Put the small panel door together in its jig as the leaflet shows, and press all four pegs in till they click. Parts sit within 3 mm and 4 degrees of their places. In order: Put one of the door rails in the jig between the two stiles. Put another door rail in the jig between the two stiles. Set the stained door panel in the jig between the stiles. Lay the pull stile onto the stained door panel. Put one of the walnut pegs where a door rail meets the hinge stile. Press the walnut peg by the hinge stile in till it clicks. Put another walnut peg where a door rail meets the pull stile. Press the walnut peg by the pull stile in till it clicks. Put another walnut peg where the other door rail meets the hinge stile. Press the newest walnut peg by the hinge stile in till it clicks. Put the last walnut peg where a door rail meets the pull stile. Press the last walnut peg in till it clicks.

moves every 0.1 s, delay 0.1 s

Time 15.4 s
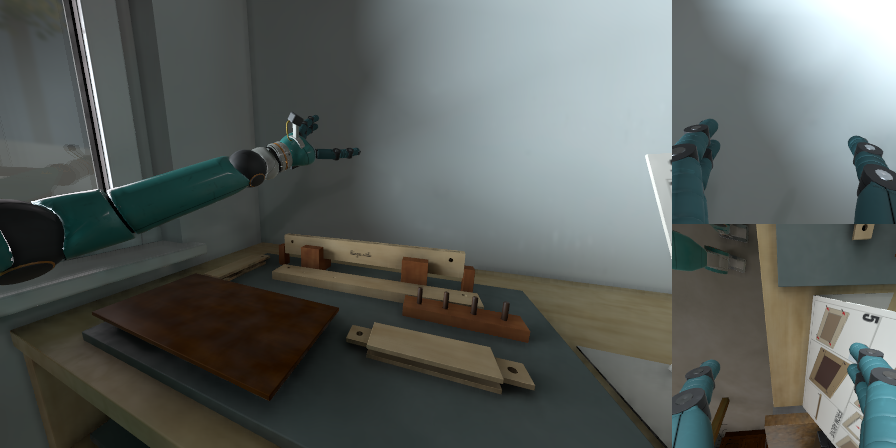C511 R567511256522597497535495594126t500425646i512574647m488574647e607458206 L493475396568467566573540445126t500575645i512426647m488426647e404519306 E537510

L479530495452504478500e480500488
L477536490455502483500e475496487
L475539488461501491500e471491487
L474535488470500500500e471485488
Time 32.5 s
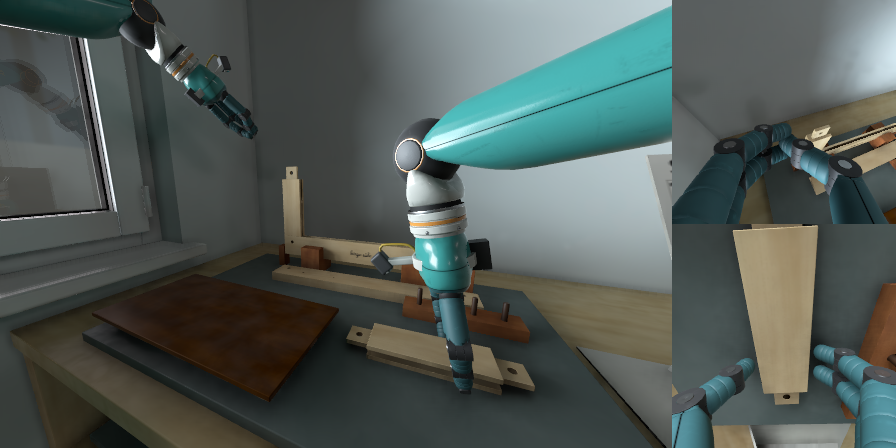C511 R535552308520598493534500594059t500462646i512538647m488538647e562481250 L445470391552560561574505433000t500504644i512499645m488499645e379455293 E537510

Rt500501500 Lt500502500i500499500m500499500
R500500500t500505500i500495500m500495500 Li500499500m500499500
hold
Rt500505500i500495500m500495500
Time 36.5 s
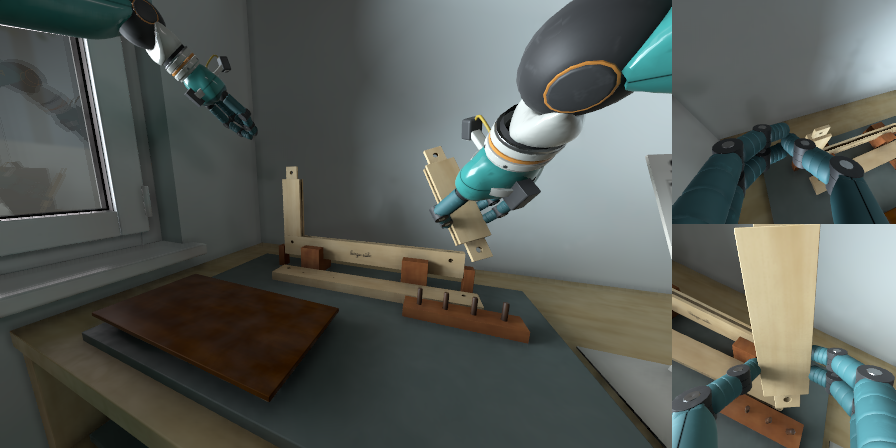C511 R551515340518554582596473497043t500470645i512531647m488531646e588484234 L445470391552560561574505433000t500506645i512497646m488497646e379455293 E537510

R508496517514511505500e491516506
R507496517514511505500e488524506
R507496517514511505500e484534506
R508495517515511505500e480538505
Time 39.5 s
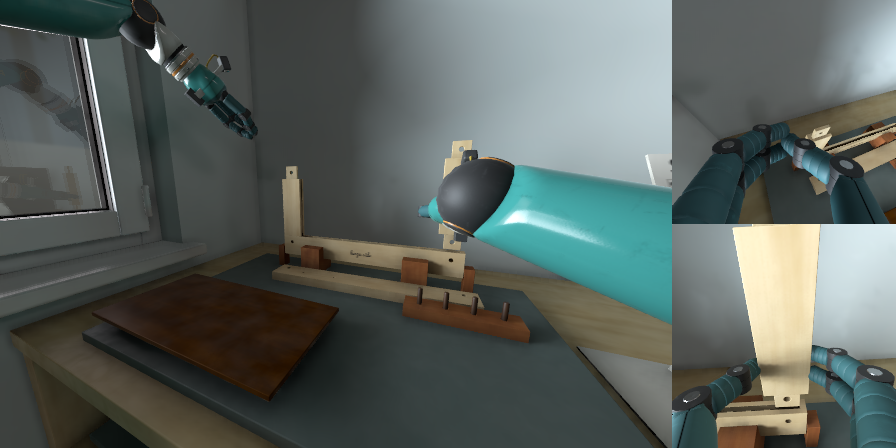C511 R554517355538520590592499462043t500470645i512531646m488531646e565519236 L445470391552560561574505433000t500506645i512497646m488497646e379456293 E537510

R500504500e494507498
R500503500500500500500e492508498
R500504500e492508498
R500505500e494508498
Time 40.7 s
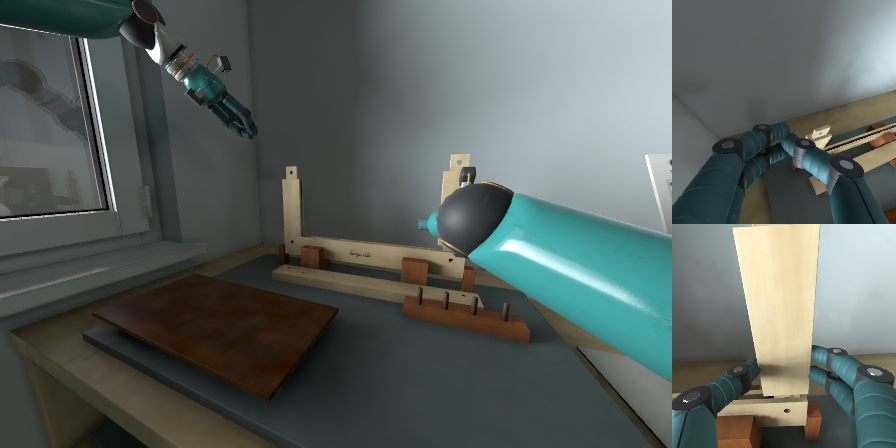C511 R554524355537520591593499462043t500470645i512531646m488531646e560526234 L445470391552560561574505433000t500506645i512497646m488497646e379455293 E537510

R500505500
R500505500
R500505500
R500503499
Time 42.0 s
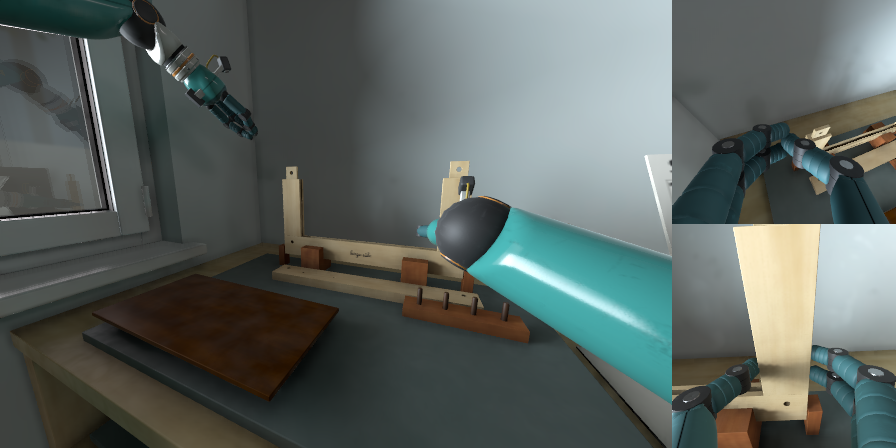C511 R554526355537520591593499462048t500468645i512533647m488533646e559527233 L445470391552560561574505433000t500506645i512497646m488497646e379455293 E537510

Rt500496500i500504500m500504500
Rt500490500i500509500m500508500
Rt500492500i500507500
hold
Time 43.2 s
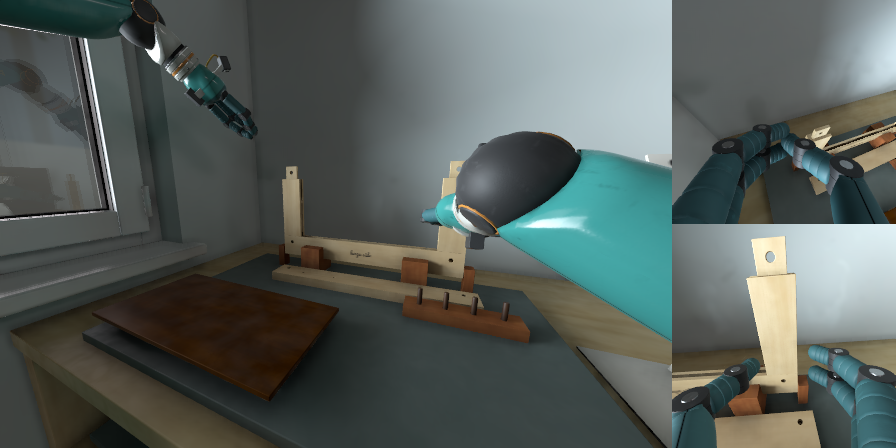C511 R551517341534530589593502463045t500469645i512531647m488531647e564530229 L445470391552560561574505433000t500506645i512497646m488497646e379456293 E537510

R502455469485498512500t500507499i500495499m500495499e509475515
R502454469485498512500t500502500i500498500m500498500e506470518
R503456468485497512500t500505499i500496499m500496499e505468518
R506459467485497512500t500514495i500488497m500489497e504467517
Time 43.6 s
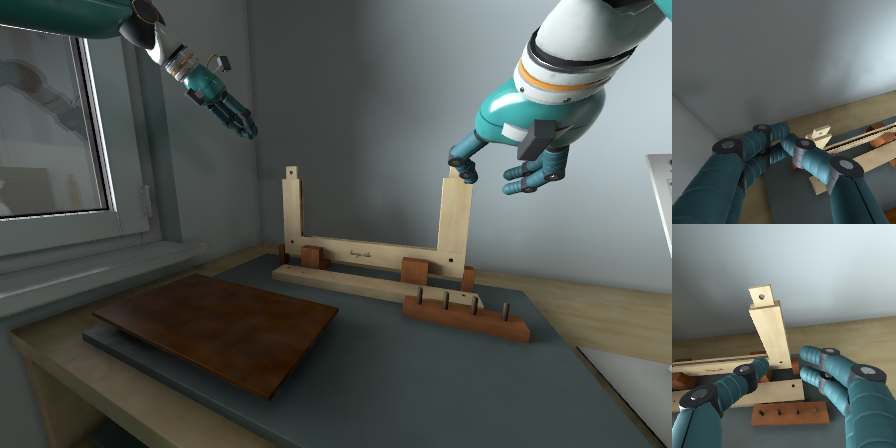C511 R552496325522556580593512465030t500477645i512524646m488524646e569517236 L445470391552560561574505433000t500506645i512497646m488497646e379455293 E537510

R510464466484498512500t500502500i500498500m500499500e507466515
R513468466484498512500t500509497i500492498m500492498e522459506
R517473465485498512500t500493503i500504502m500503502e544450491
R521476463486498512500e553447478
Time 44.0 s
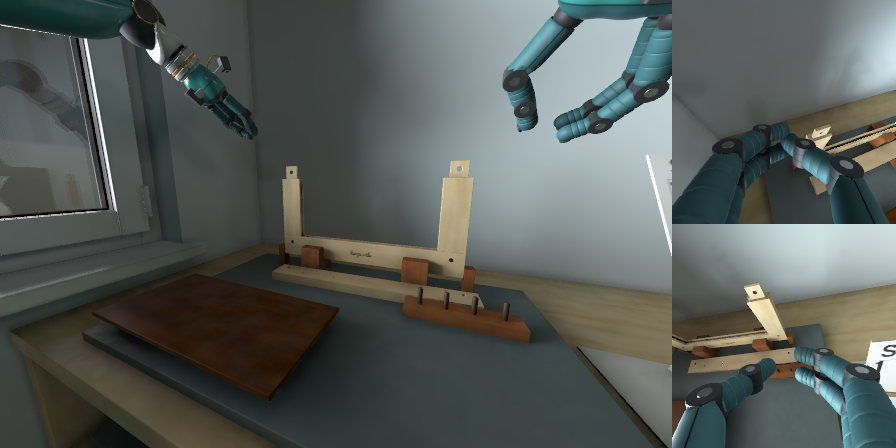C511 R556484312510573567592519465015t500485643i512517645m488517645e574505239 L445470391552560561574505433000t500506645i512497646m488497646e380456293 E537510

R526484460485498512500e549456470
R529487458485498512500e542465466
R532492458485498512500e536473463
R534495458485498512500e532479461
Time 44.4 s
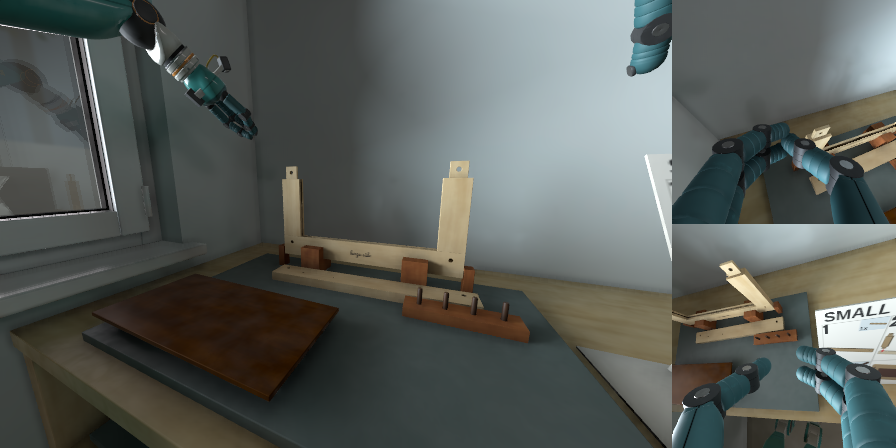C511 R569477292493587548588528462025t500478645i512521647m488520646e598484223 L445470391552560561574505433000t500506645i512497646m488497646e379455293 E537510

R535498458486498512500e528482460
R535499459486498512500e524483458
R533499461487498511500e519481459
R531499463488498510500e515481461
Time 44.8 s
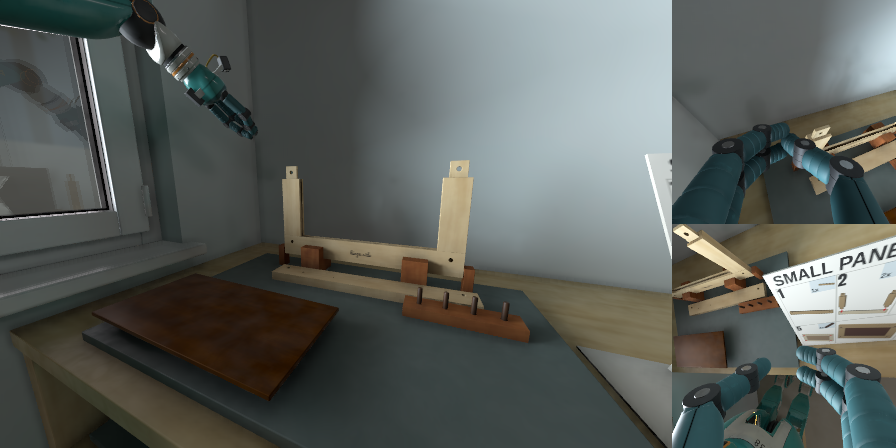C511 R583477274477593529584534459025t500478645i512521647m488520647e609477206 L445470391552560561574505433000t500506645i512497646m488497646e379455293 E537510

R526500469490498509500e511483468
R520500477492499507500e507486477
R511500487e503491488
R503499496498500501500e501496496
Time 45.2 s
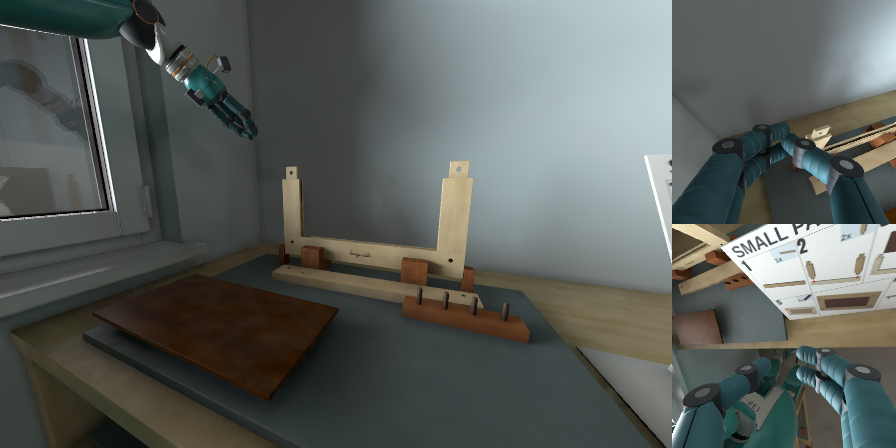C511 R592477263467592519581538456025t500478645i512521647m488520647e612471195 L445470391552560561574505433000t500506645i512497646m488497646e379455293 E537510

hold
R500501501
hold
hold
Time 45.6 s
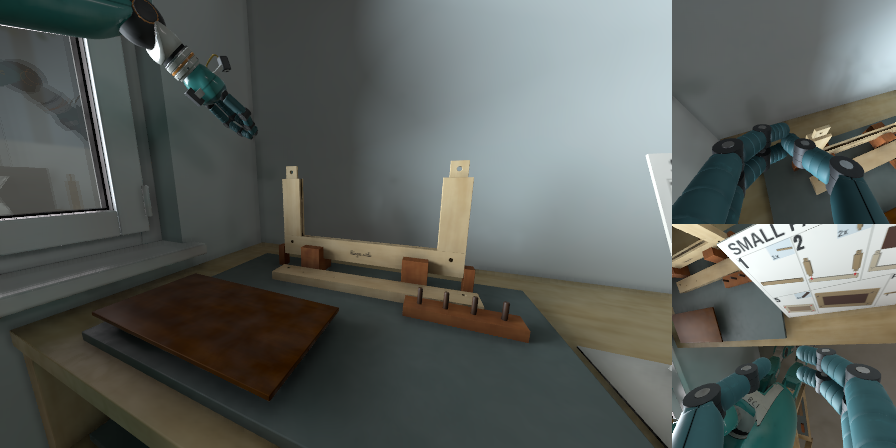C511 R592477263466593518581538456025t500478645i512521647m488520647e613470195 L445470391552560561574505433000t500506645i512497646m488497646e379456293 E537510

Le499504502
R500500500
Le499509504
Le499513506
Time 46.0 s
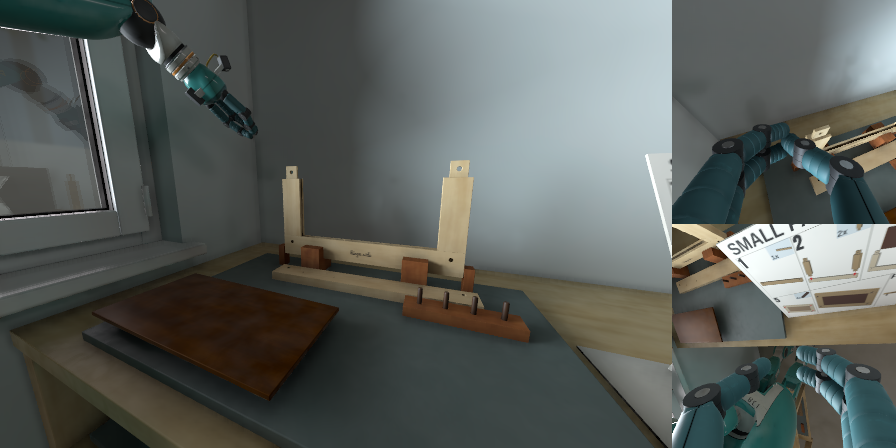C511 R592476263467593518581538456025t500478645i512521647m488520647e613470195 L445470391552560561574505433000t500506645i512497646m488497646e379458294 E537510

Le500515507
Le500518507
Le502521509
L501500500e503523511
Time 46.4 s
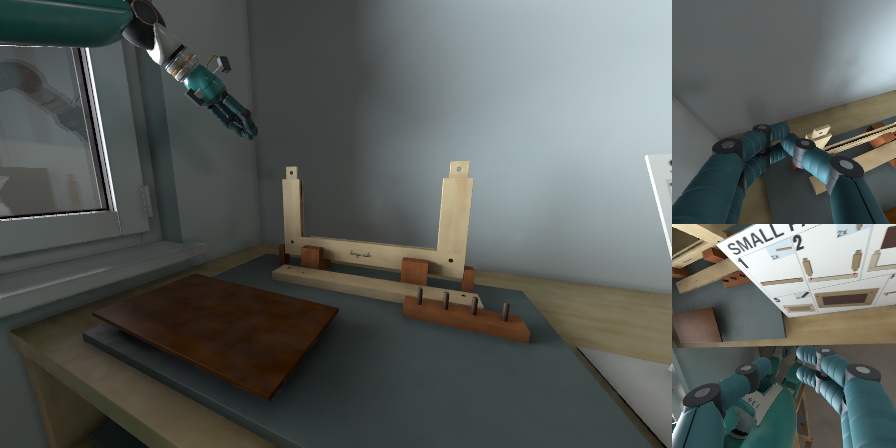C511 R592477263467593518581538455025t500478645i512521647m488520647e612471195 L445470391552560561574505433000t500506645i512497646m488497646e379464296 E537510

Le506525511
Le508523512
Le508521510
hold
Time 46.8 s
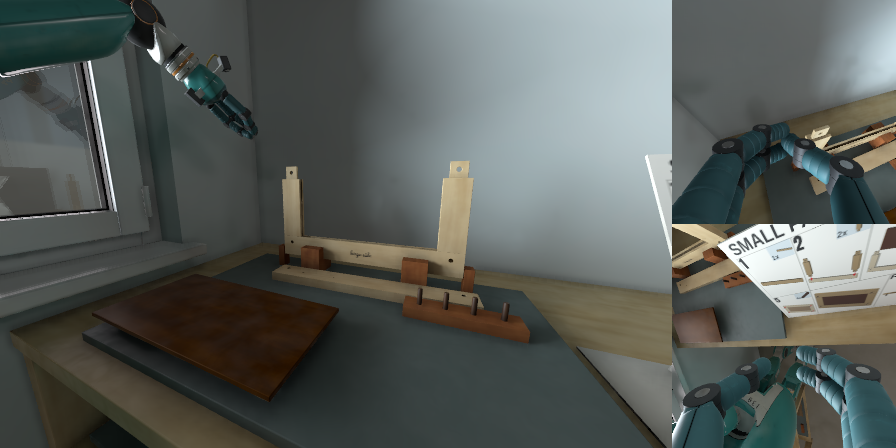C511 R592477263467593518581538456025t500478645i512521647m488520647e613470195 L445470391552560561574504433000t500506645i512497646m488497646e381474301 E537510

hold
L500500500
hold
hold
L501500500
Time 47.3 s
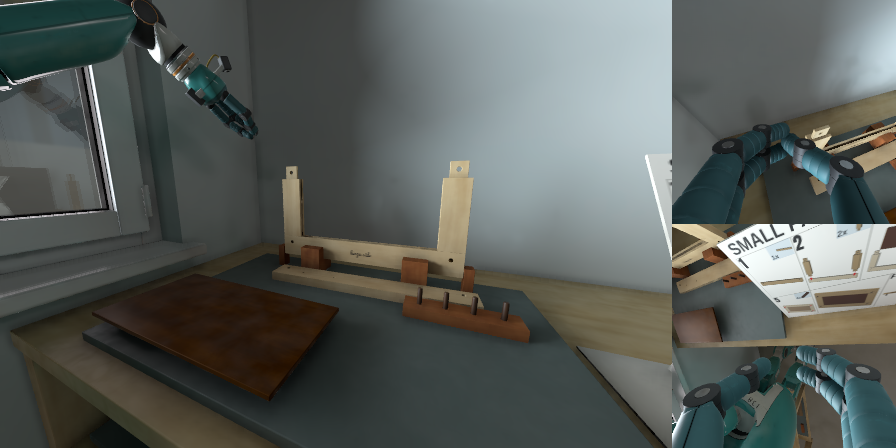C511 R592477263467593518581538455025t500478645i512521647m488520647e613470195 L445470391552560561574505433000t500506645i512497646m488497646e383476302 E537510

L503500500 B500501501
L506500500500501500500 B500501503
L509500501 B499502506
L512500501500502500500 B499503508
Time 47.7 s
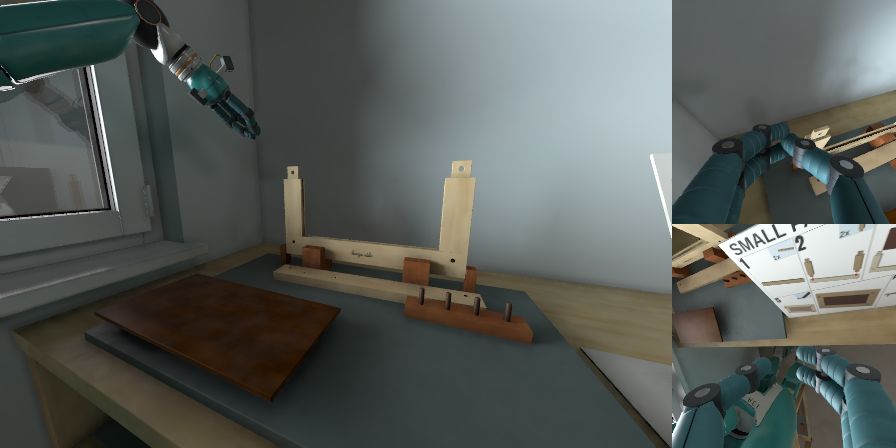C511 R592477263467593518581538455025t500478645i512521647m488520647e613470195 L447470391552560560573504432000t500506645i512497646m488497646e383476303 E537510

L515500500 B499504509
L517500501500502500500 B499504510
L521500501500503500500 B499504512
L524500500500503500500 B499505514
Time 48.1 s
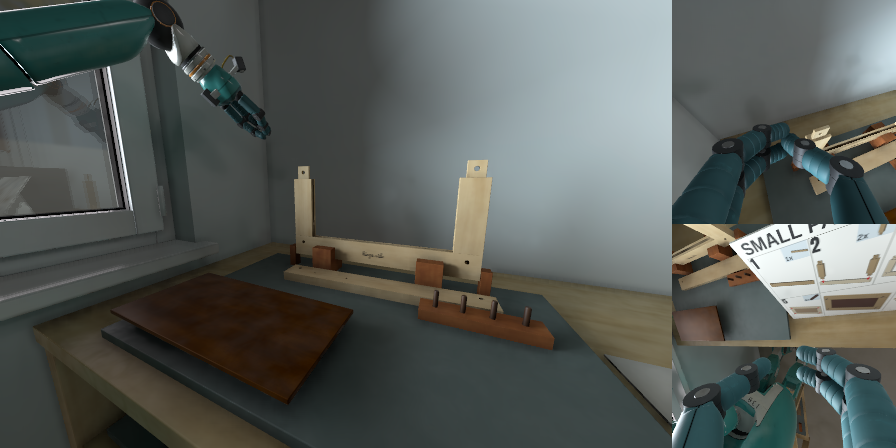C511 R592477263467593518581538455025t500478645i512521647m488520647e613470195 L455470392554560559571505430000t500506645i512497646m488497646e387475306 E537510

L526500500500503500500 B499506516
L528500500500504499500 B499507517
L530501499500504499500 B499507519
L533501498500504500500 B498508520
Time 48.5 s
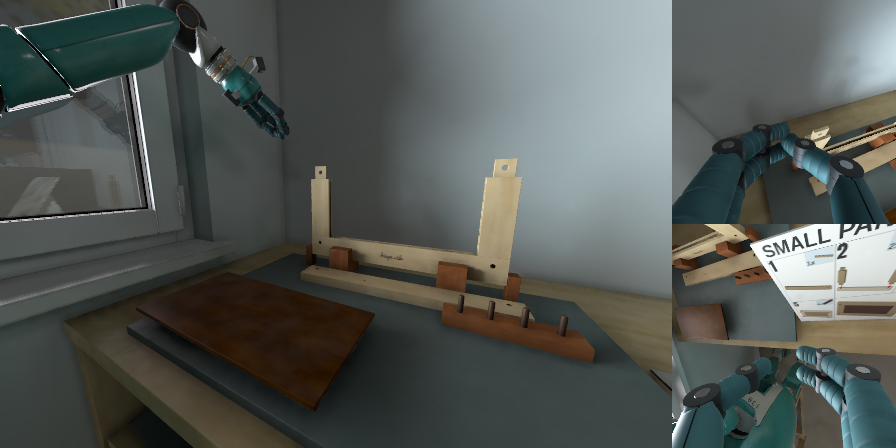C511 R592477263467593518581538455025t500478645i512521647m488520647e613470195 L467470392558560556567504426000t500506645i512497646m488497646e394477311 E537510

L535499498500504500500 B498508521
L535499497500504500500 B498508521
L537500497500505500500 B498508522
L539501496500505500500 B498509523
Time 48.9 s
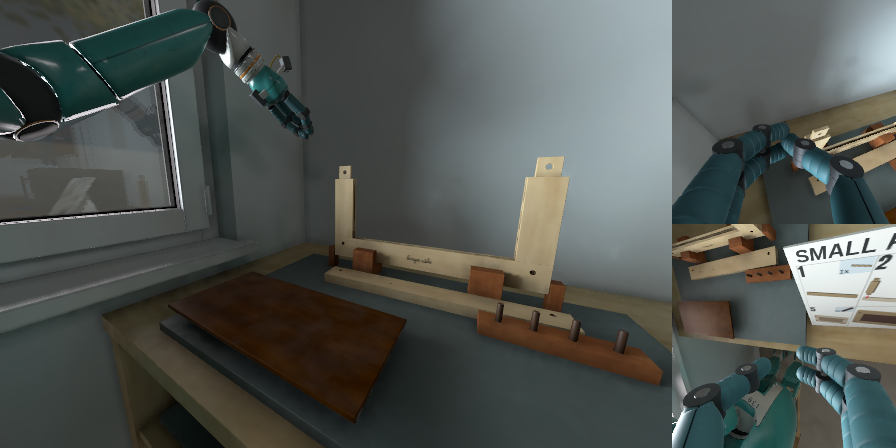C511 R592477263467593518581538455025t500478645i512521647m488520647e613470195 L483470391561560552562504422000t500506645i512497646m488497646e405478317 E537510

L539500495500505500500 B498509524
L538500494501505500500 B498509524
L539500493501505500500 B498509524
L540500493500504499500 B498509524
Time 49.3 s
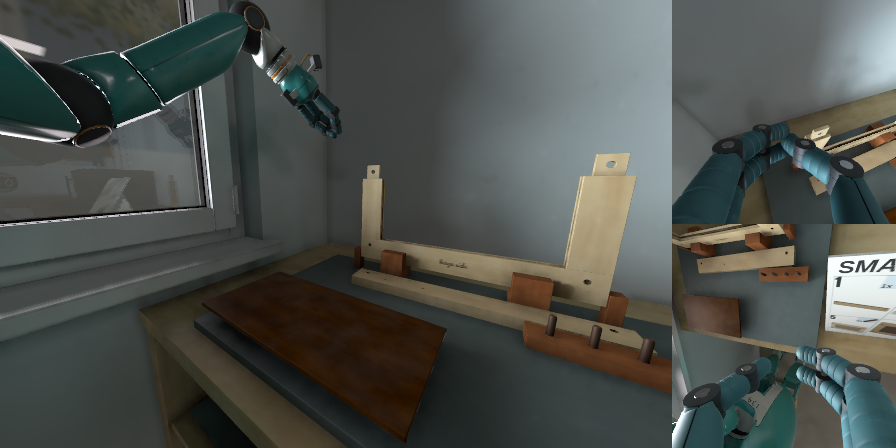C511 R592477263467593518581538455025t500478645i512521647m488520647e613470195 L500470388564560547556505417000t500506645i512497646m488497646e417479322 E537510

L539500492500504500500 B498509524
L538500491500505500500 B498509524
L537500491500505500500 B498509523
L536500491500505500500 B498509523
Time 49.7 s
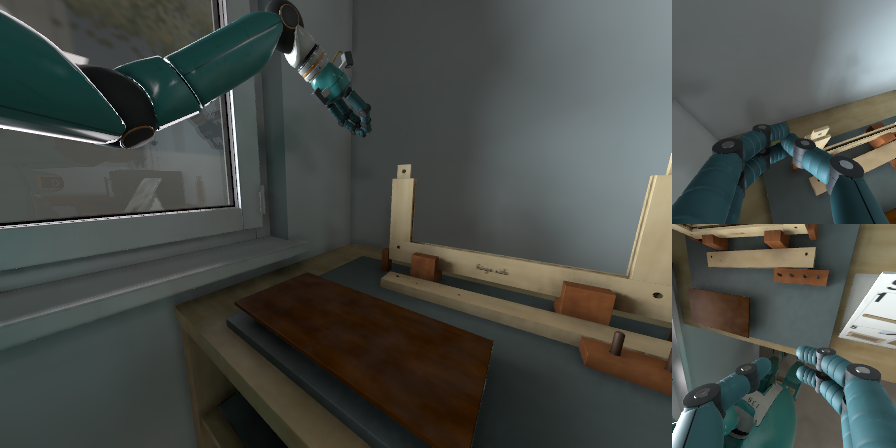C511 R592477263467593518581538455025t500478645i512521647m488520647e613470195 L517470385568560543550505414000t500506645i512497646m488497646e429479324 E537510

L535500490500504500500 B498509522
L534500490500504499500 B499508521
L532500490500504499500e521496500 B499507520
L530500490500504500500 B498507519
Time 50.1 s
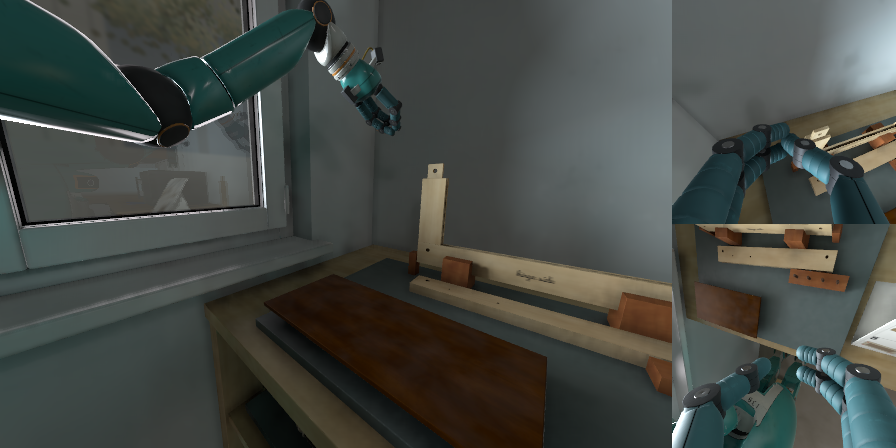C511 R592477263467593518581538455025t500478645i512521647m488520647e613470195 L532470381570560538545504411000t500506645i512497646m488497646e440478325 E537510

L527499490500504500500 B498507518
L524500491500503500500 B499506516
L522500492500502500500 B499505515
L521501492500502500500 B499505513
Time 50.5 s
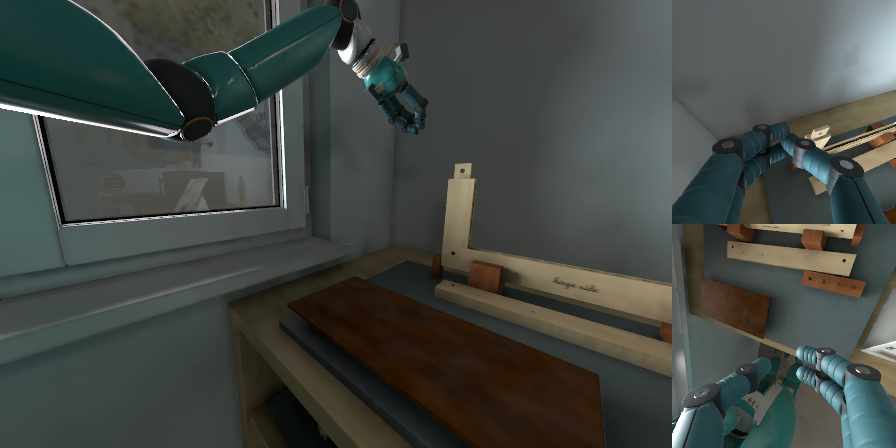C511 R592477263467593518581538455025t500478645i512521647m488520647e613470195 L543470377572560535540504409000t500506645i512497646m488497646e448477324 E537510

L518500493500502500500 B499505511
L514499494500502500500 B499504509
L511499495501502500500 B499503508
L509501496 B500502506
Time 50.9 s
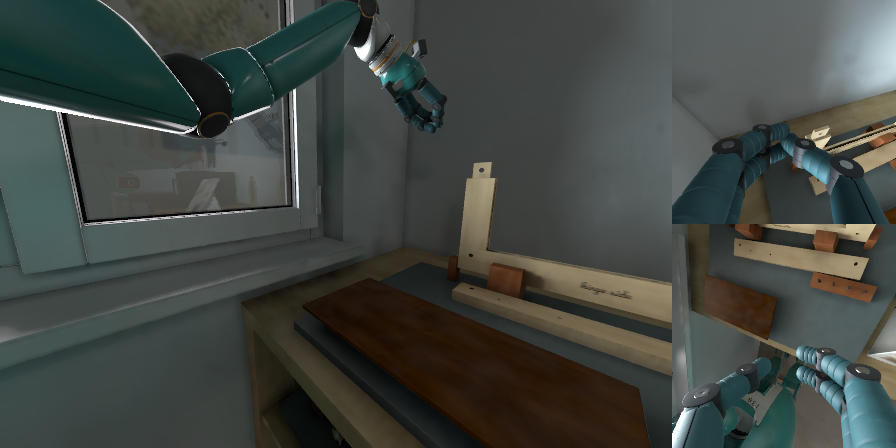C511 R592477263467593518581538455025t500478645i512521647m488520647e613470195 L550470374573560533537505407000t500506645i512497646m488497646e454476324 E537510

L507500497500501500500 B500501504
L504500499 B500501502
L502500498 B500501502
L503500497 B501501502
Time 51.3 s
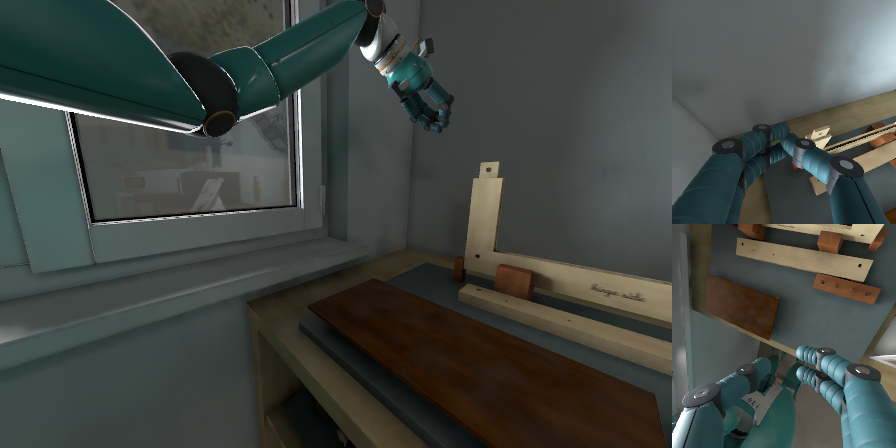C511 R592477263467593518581538455025t500478645i512521647m488520647e612470195 L552470373573560532537505407000t500506645i512497646m488497646e455476323 E537510

L507500495500501500500 B501502504
L511500492500502500500 B502504507
L513500490500502500500 B503506510
L515500488500502500500 B504507512
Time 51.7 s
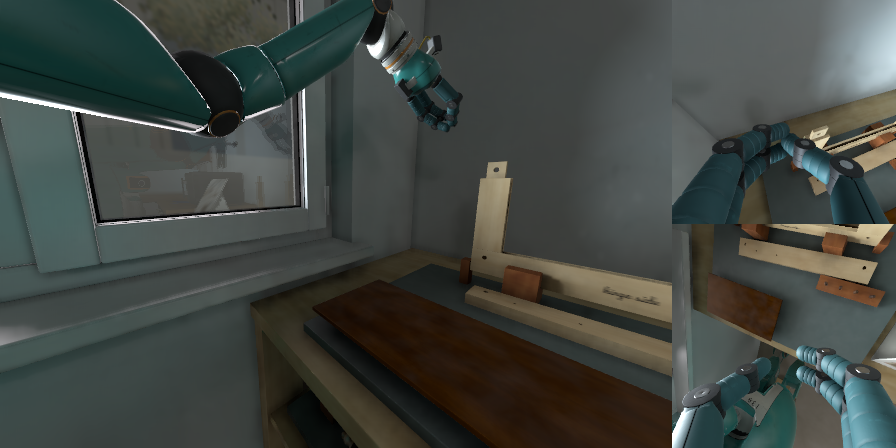C511 R592477263467593518581538456025t500478645i512521647m488520647e612471195 L556470370574560530535505406000t500506645i512497646m488497646e457476323 E537510

L519500485500503500500 B504508513
L522500482500503500500 B505509515
L525500479500503499500 B505510517
L526500478500504499500 B506511519
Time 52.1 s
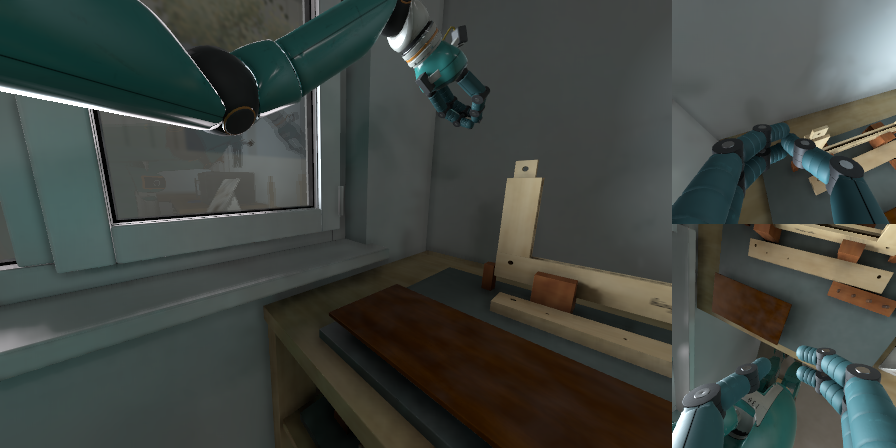C511 R592477263467593518581538456025t500478645i512521647m488520647e613470194 L564470363575560528531505405000t500506645i512497646m488497646e463476321 E537510

L527501477500504500500e518495494 B506512521
L528500474500504500500 B506513522
L529500472500505500500 B507513522
L529499471500505500500 B507513523
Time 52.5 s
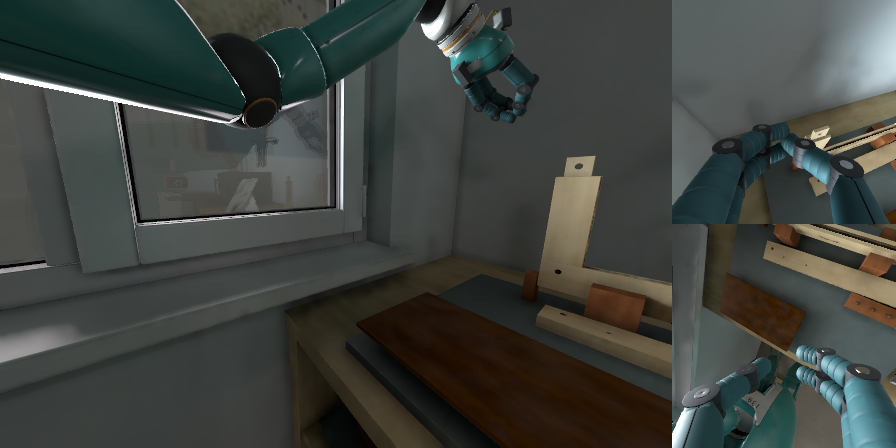C511 R592477263467593518581538455025t500478645i512521647m488520647e613470195 L578470351577560522524505403000t500506645i512497646m488497646e473474318 E537510

L530499470500505500500 B507514523
L529501469500505500500 B507514523
L528500469500505500500 B507514524
L527500469500504500500 B507513524
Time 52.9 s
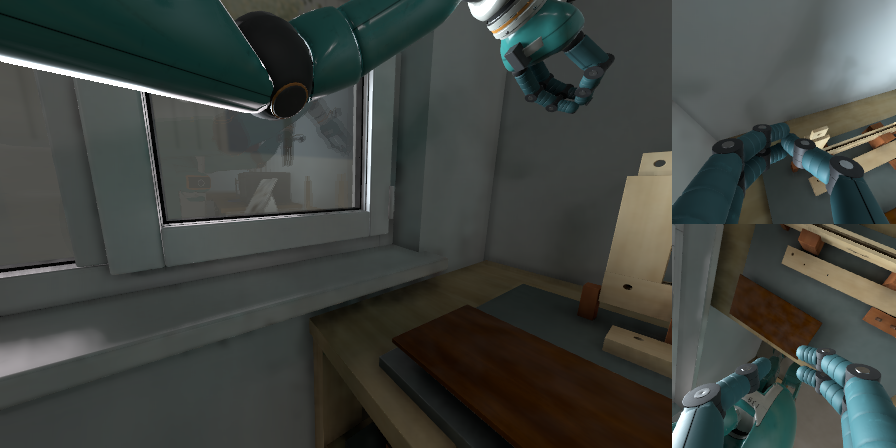C511 R592477263467593518581538455025t500478645i512521647m488520647e613470195 L591470338578560516517505402000t500506645i512497646m488497646e483473312 E537510

L527500468500504500500 B507513523
L525500469500504500500 B507513521
L523500471500504500500 B506512520
L521499473500504500500 B506511520
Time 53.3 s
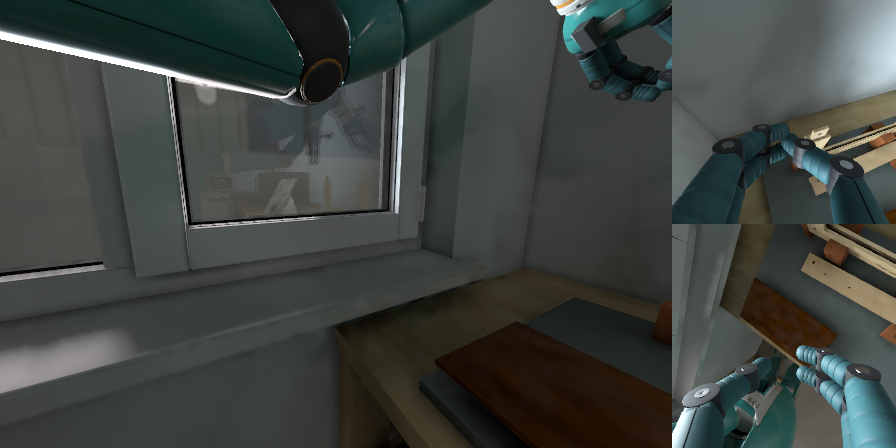C511 R592477263467593518581538455025t500478645i512521647m488520647e613470193 L601470326579560512512505401000t500506645i512497646m488497646e490471307 E537510

L519500473500504500500e514493487 B505511519
L517500475500504500500 B505510516
L515500479 B505508514
L513499482500502499500 B504507513
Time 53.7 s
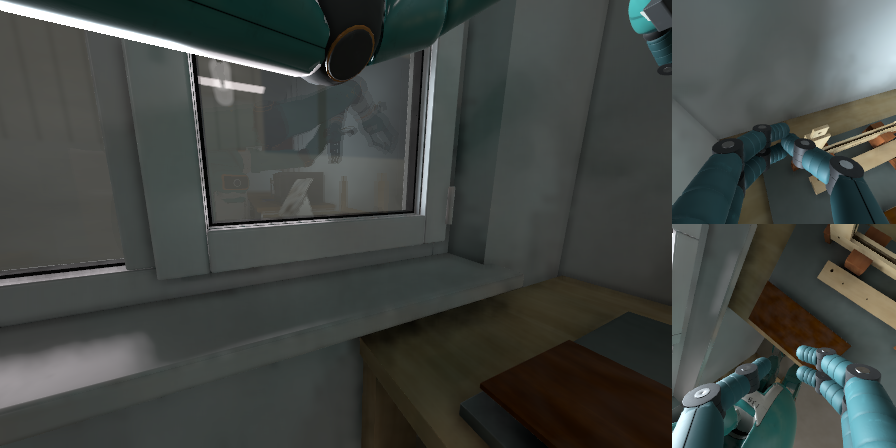C511 R592477263467593518581538455025t500478645i512521647m488520647e613470195 L610470314580560507506505400000t500506645i512497646m488497646e498468300 E537510

L511500484500502500500 B503506511
L508500488500502500500 B502505508
L505499491 B502504505
L503500495 B501502503
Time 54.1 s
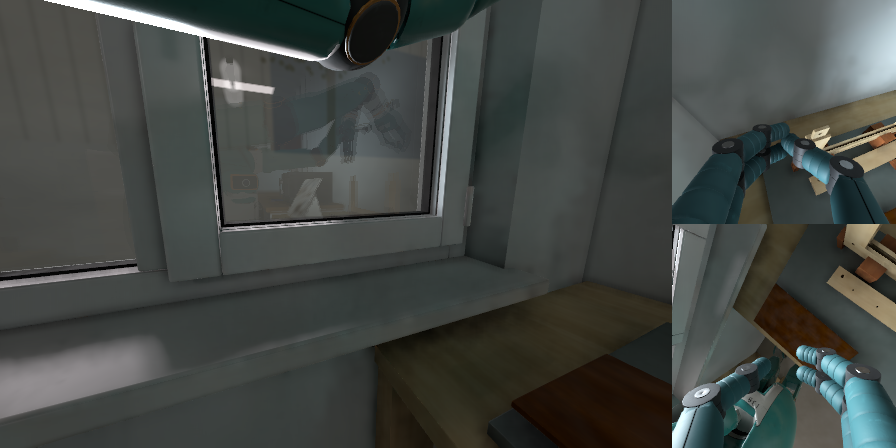C511 R592477263467593518581538455025t500478645i512521647m488520647e613470195 L614470308580560505503505400000t500506645i512497646m488497646e500468297 E537510

L502500498
hold
hold
hold
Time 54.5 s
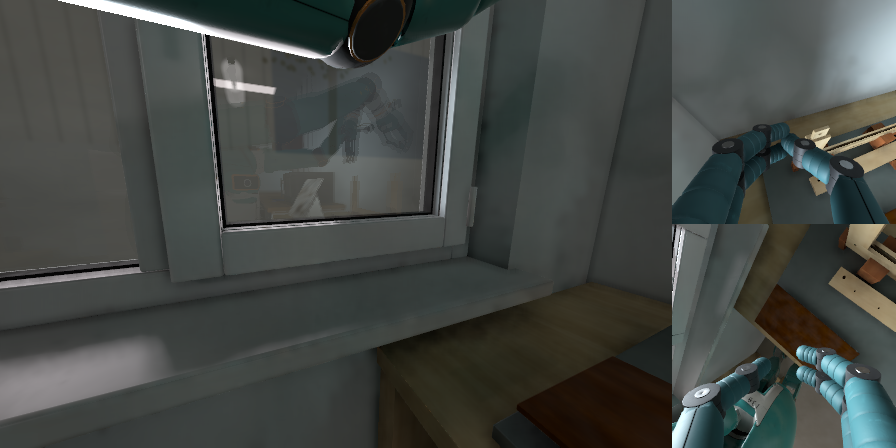C511 R592477263467593518581538456025t500478645i512521647m488520647e612470195 L614470308580560505503505400000t500506645i512497646m488497646e500467297 E537510

hold
E497500
E480500
E451500
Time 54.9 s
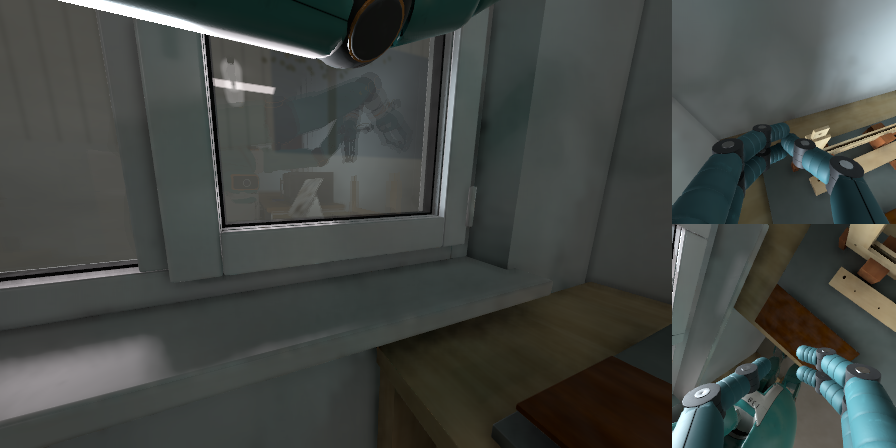C511 R591477265466593517582538457025t500478645i512521647m488520647e613470197 L612470310580560507505505400000t500506645i512497646m488497646e499467297 E536510

E417500
L500500500 E387500
E365500
E355500
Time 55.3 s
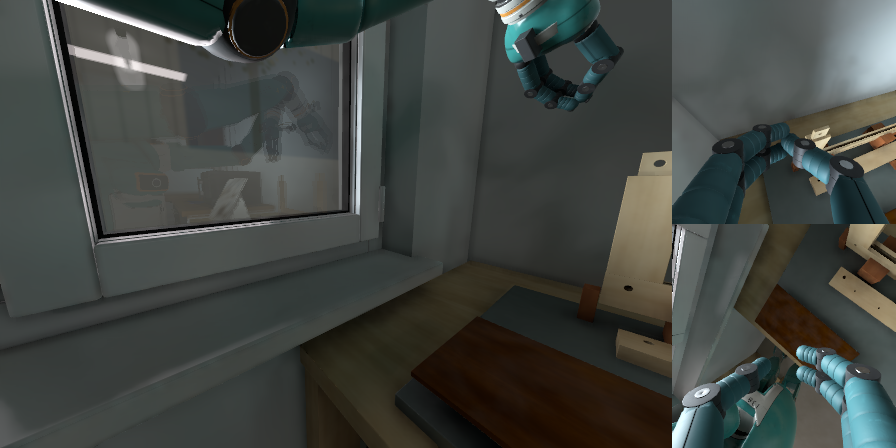C511 R572477294462593504592538488025t500478645i512521647m488520647e616470238 L576470344573560534539505408000t500506645i512497646m488497646e475467292 E516510

E356500
E370500
E395500
E429500
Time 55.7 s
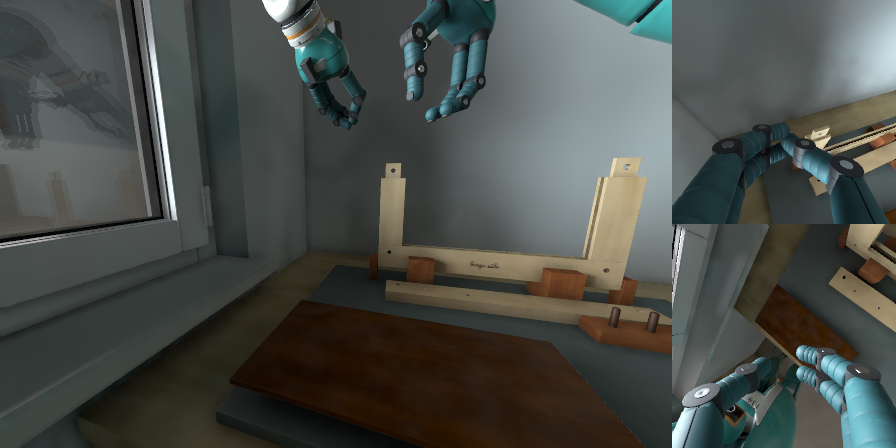C511 R515477324468593481580538546025t500478645i512521647m488520647e583470307 L487470366537560571587505451000t500506645i512497646m488497646e438467263 E478510

hold
hold
hold
hold
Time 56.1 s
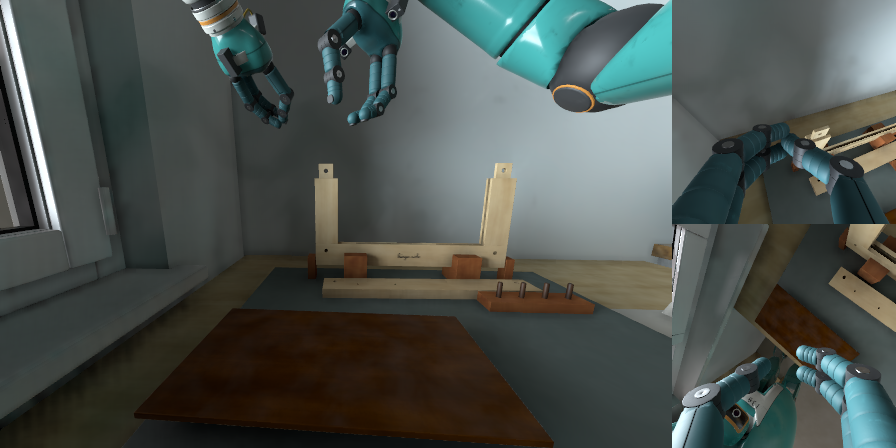C511 R501477325470593477573538556025t500478645i512521647m488520647e572470317 L469470364527560575593505463000t500506645i512497646m488497646e434467255 E471510

hold
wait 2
R500512500t500501500i500499500e507502499
R499525501500499500500e514504498
R499537502500498500500e520504496
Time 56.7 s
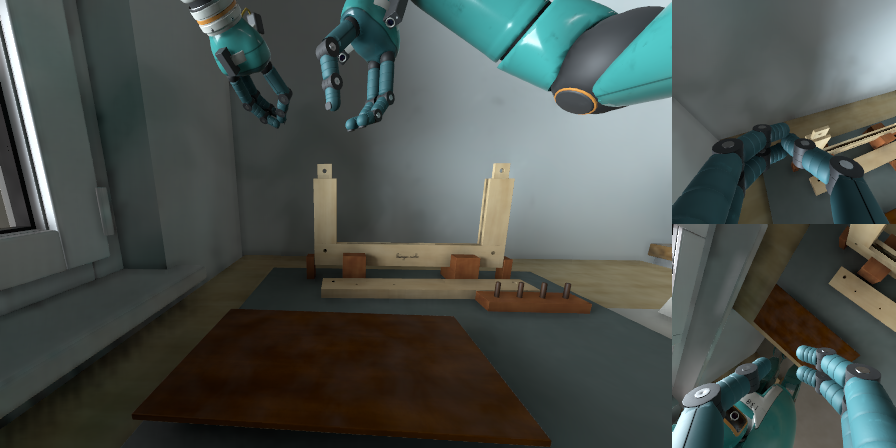C511 R501482326471593476573538557024t500479645i512520647m488520647e575471317 L469470364527560575593505463000t500506645i512497646m488497646e434467255 E471510

R498546502500497501500e522505495
R498550502500497501500e518512496
R499551502499498501500e512520498
R499551502500498501500
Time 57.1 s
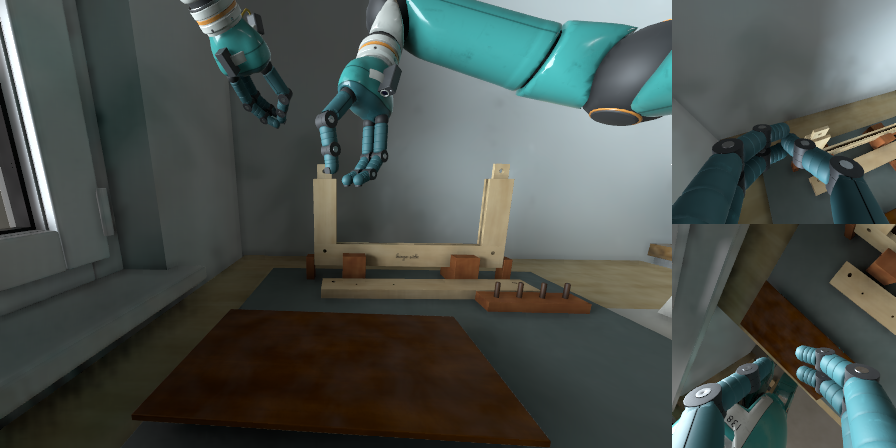C511 R500500326471592475571538559024t500479645i512520647m488520647e581474315 L469470364527560575593505463000t500506645i512497646m488497646e434467255 E471510

R498549502500498501500
R498549502500498501500
R498549502500498500500
R499543502500498500500
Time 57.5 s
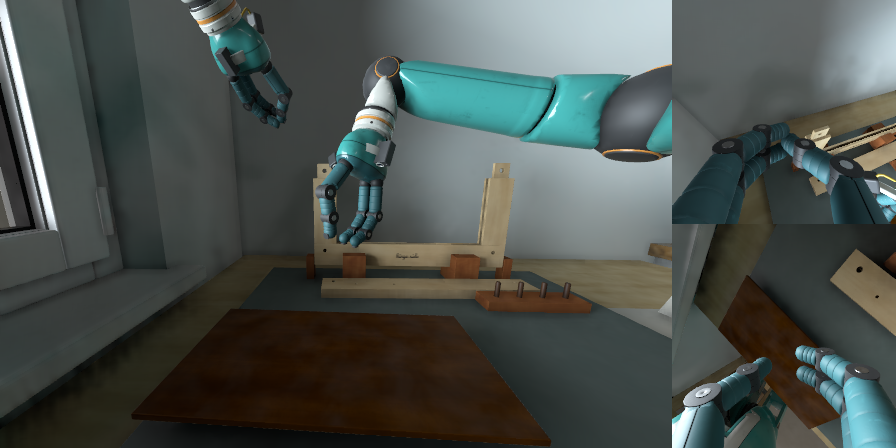C511 R500524328471592474568539562024t500479645i512520647m488520647e584487314 L469470364527560575593505463000t500506645i512497646m488497646e434467255 E471510

R499536501500498501500e500521497
R499528501
R499522500
R500517500
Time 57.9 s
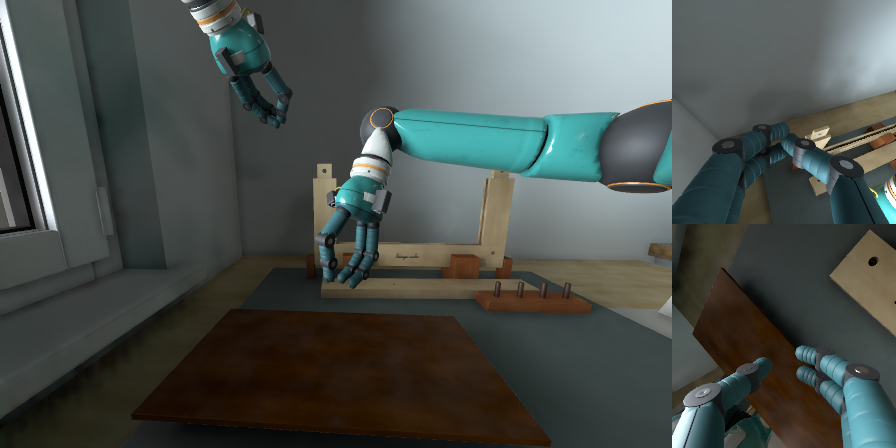C511 R499538328471592473567540563024t500479645i512520647m488520647e584494313 L469470364527560575593505463000t500506645i512497646m488497646e434467255 E471510

R500513500
R500507500
hold
hold
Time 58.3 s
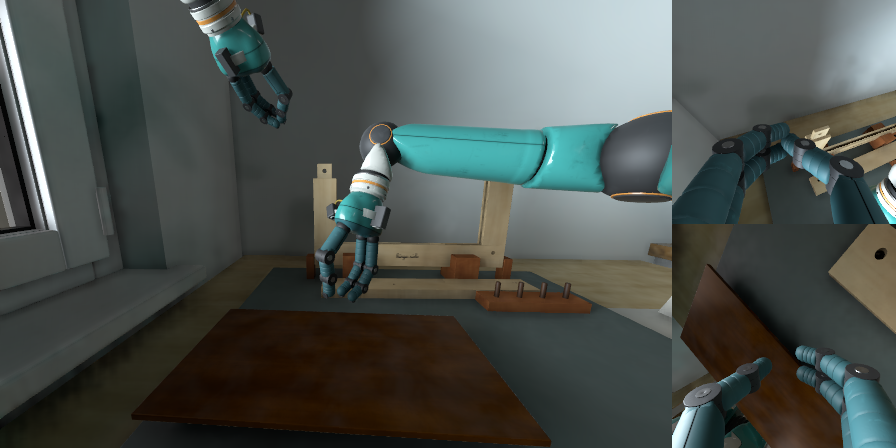C511 R499541328471592473567540563024t500479645i512520647m488520647e584496313 L469470364527560575593505463000t500506645i512497646m488497646e434467255 E471510

hold
R500502500
R500505500499500501500
R500509500498500502500
R500511500498500502500
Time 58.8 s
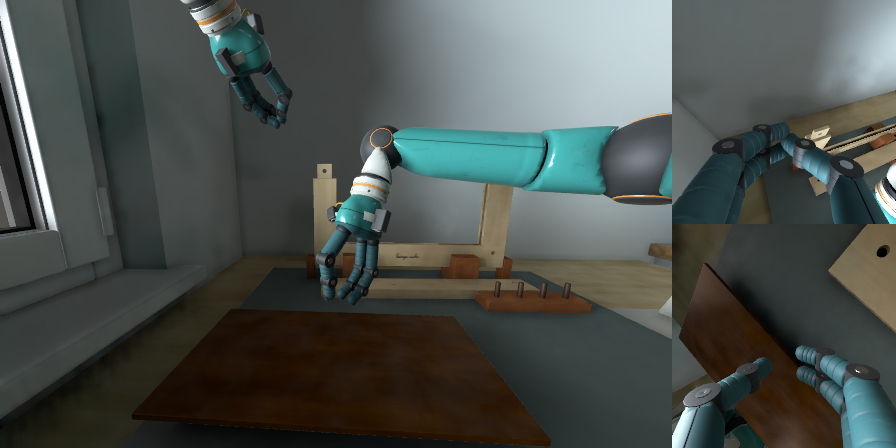C511 R499543328469591472566541562024t500479645i512520647m488520647e584497312 L469470364527560575593505463000t500506645i512497646m488497646e434467255 E471510

R500512500497500502500
R500511499497500503500
R501509497495500506500
R502507495493500508500
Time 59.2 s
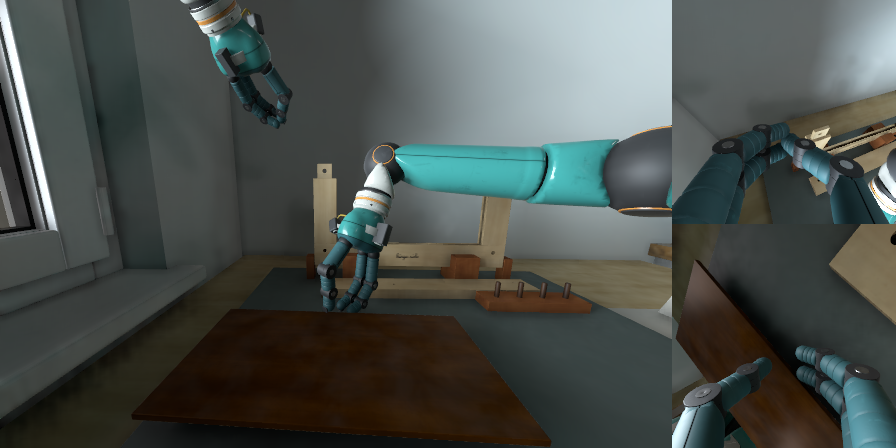C511 R499547327466589468564546561024t500479645i512520647m488520647e585500312 L469470364527560575593505463000t500506645i512497646m488497646e434467255 E471510

R501505494492500510500
R501503493492500510500m500499500
R500502493491500510500
R500501493491500510500
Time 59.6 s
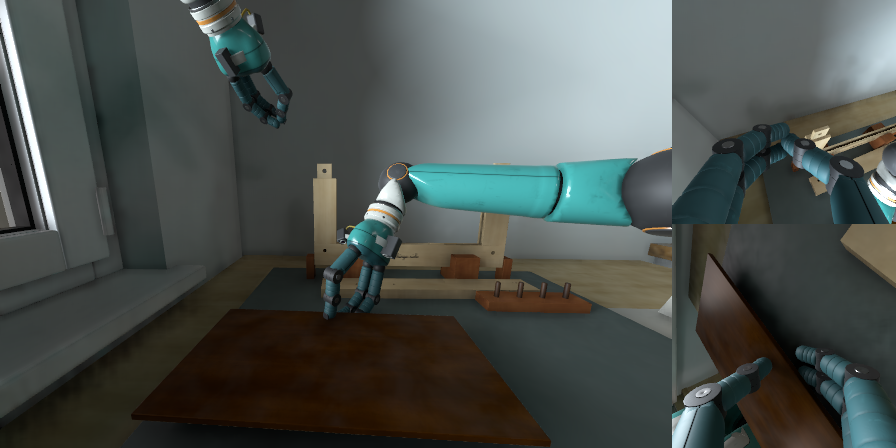C511 R499549325454578458557562554024t500479645i512520647m488521647e589505309 L469470364527560575593505463000t500506645i512497646m488497646e434467255 E471510

R501500494491500509500
R501500495492500509500
R500500496493500508500
R501500496495500505500
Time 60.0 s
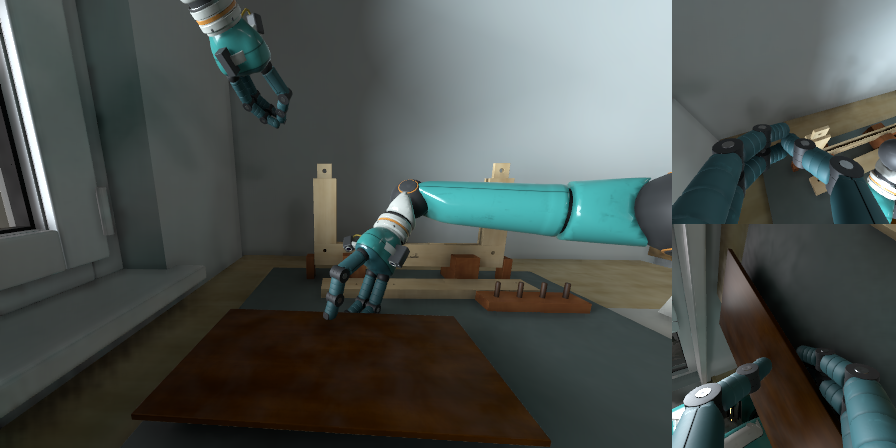C511 R499549322443564448546577544024t500479645i512520647m488520647e591511305 L469470364527560575593505463000t500506645i512497646m488497646e434467255 E471510

R501499498497500503500
hold
hold
Rt500504500i500496500
